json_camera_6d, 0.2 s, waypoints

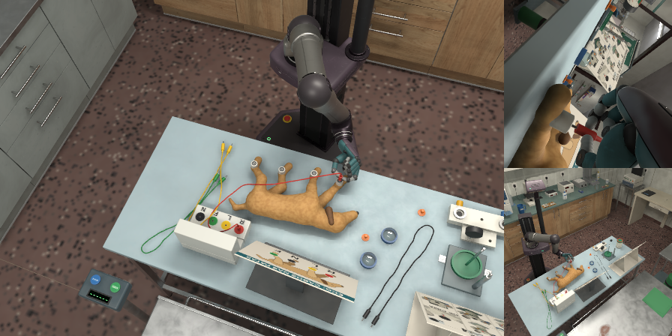R 302 40 1630, -54 81 -22, 83 46 -32, 1, tips 17 35 106, 19 56 108, 6 45 62, -10 44 55, -22 42 50. Camera 1547, -7 -47 -88
{"arm": {"position": [0.302, 0.040, 1.630], "rotation": [0.161, 0.360, 0.919, 0.828, 0.457, -0.324], "gripper": 0.001, "thumb": [0.017, 0.035, 0.106], "index": [0.019, 0.056, 0.108], "middle": [0.006, 0.045, 0.062], "ring": [-0.010, 0.044, 0.055], "little": [-0.022, 0.042, 0.050]}}

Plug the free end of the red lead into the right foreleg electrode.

{"arm": {"position": [0.303, 0.043, 1.639], "rotation": [0.161, 0.360, 0.919, 0.828, 0.457, -0.324], "gripper": 0.000, "thumb": [0.019, 0.046, 0.101], "index": [0.021, 0.044, 0.100], "middle": [0.006, 0.045, 0.063], "ring": [-0.010, 0.044, 0.056], "little": [-0.022, 0.042, 0.051]}}
